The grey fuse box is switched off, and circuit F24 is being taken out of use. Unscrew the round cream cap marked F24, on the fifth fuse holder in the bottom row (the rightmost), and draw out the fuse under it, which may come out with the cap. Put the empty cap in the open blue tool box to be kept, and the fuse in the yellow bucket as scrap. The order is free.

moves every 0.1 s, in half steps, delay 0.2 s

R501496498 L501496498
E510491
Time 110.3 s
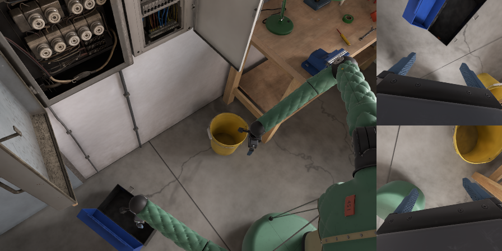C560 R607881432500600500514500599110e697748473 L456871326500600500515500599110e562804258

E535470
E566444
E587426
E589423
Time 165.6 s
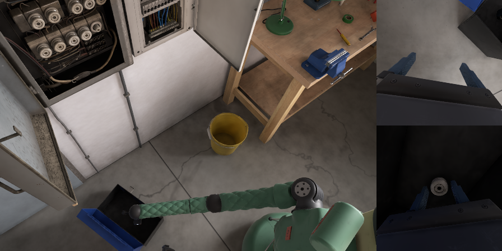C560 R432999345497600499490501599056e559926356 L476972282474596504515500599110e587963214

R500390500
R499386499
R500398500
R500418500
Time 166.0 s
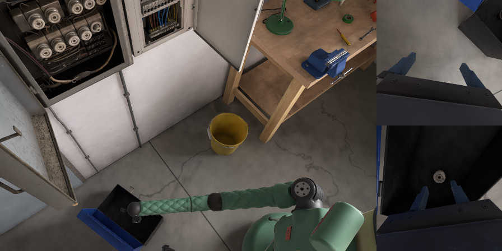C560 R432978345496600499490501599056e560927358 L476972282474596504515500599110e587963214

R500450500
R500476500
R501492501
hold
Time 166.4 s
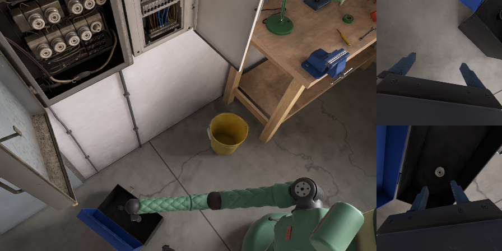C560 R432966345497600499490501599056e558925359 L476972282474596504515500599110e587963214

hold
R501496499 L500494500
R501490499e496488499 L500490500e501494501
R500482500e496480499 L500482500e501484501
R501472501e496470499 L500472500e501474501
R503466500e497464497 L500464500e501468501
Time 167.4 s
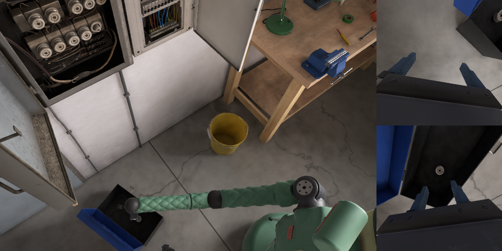C560 R432957345497600499490501599056e558916360 L476963282474596504515500599110e587954214

R501454501e496454499 L500454500e499458504
R501458499e496454499 L500458500e500458503
R501456499e496454496 L500458500e499460501
R501454501e496454496 L501456501e499460501
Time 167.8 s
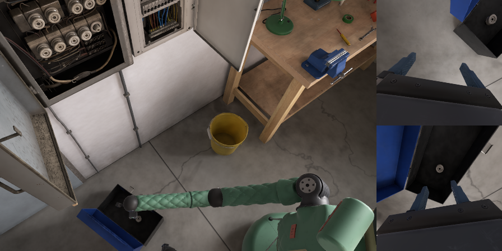C560 R432946345497600499490501599056e558906360 L476952282474596504515500599110e587944214

R501456501e496454499 L501456501e499458501
R501456501e496454499 L500456500e499458501
R501458499e496454496 L500458500e500460503
R501454499e494452497 L500454500e499458504
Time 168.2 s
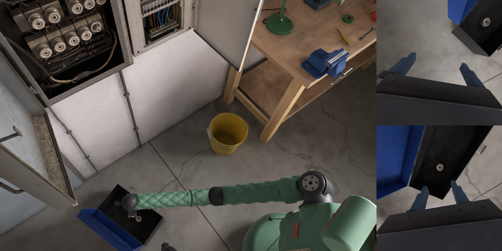C560 R432938345497600499490501599056e558900360 L476944282474596504515500599110e587937214

R501458501e494452497 L503456500e500460503
R501454501e494452497 L500454500e499458501
R501456499e494454497 L500458500e499460501
R500460500e494454497 L500460500e499460501
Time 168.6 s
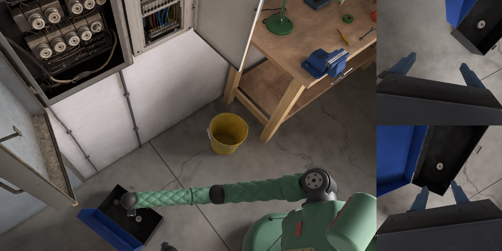C560 R432929345497600499490501599056e558890360 L476935282474596504515500599110e587928214

R501458501e494454497 L501458501e499460501
R501454501e494454497 L501454501e497460503
R501458501e494454497 L501458499e499460504
R501458501e494452497 L500458500e500458503
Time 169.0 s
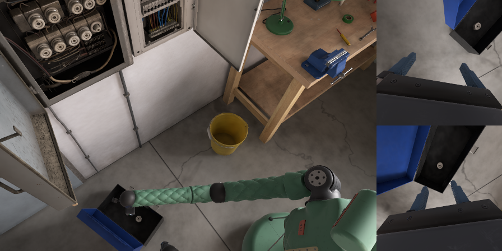C560 R432919345497600499490501599056e558880360 L476925282474596504515500599110e587917214

R503456500e493452496 L501456501e497458503
R501458499e493452496 L501458501e497460503
R501456499e493452496 L500458500e497460503
R501456501e493452496 L501458499e497460503
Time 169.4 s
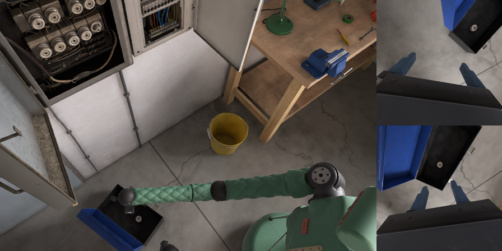C560 R432910345497600499490501599056e558871360 L476916282474596504515500599110e587908214

R501456501e494452497 L503456500e497458503
R501458501e494450497 L501456501e497458503
R501462501e493452496 L500462500e499458504
R503470500e494454494 L500470500e503462503
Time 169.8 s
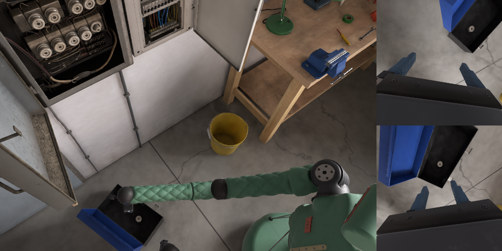C560 R432902345497600499490501599056e559864360 L476909282474596504515500599110e587902214

R501478499e493464496 L501478501e500472503
R500486500e492478497 L501486501e497486503
R501492501
hold
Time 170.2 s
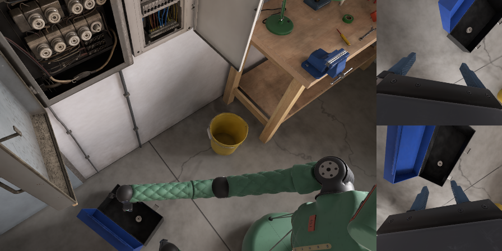C560 R432896345497600499490501599056e559856359 L476902282474596504515500599110e588894214

hold
R501470513506500506500
R501442527514500511497
R501418538520500517500
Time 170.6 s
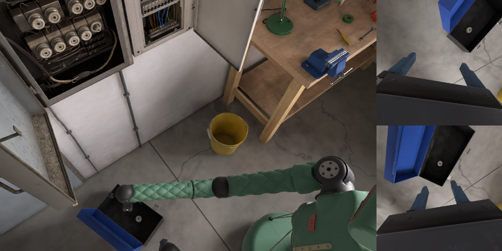C560 R432896345497600499490501599056e559856360 L476902282474596504515500599110e588894214

R498402544524498521500
R498396547525498520500
R501396547525500520500
R500398548524502521500
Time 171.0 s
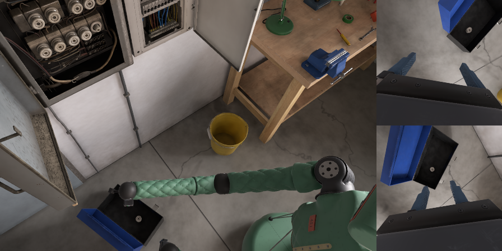C560 R432880352485598513490486598053e561858366 L476902282474596504515500599110e588894214

R500398548522500520497
R501396547524500519500
R501394547524500519500
R501394544523500517500
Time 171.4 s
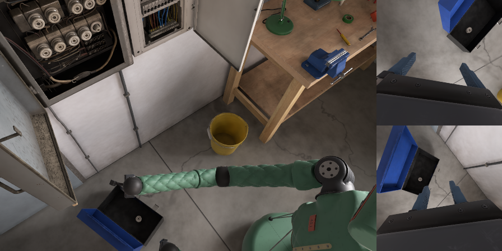C560 R432858363470590530494466594050e561856376 L476902282474596504515500599110e588894214

R501394547523502517497
R503396545521502519500
R501394547521502519500 L501496499
R503396545521500516500
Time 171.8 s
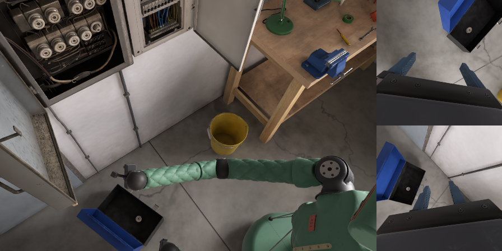C560 R432833374458577548501448585047e559848388 L476902282474596504515500599110e588894214

R504394544520500514496
R504394544520502514500e488454540
R503396542520502514500
R503394545518502513500
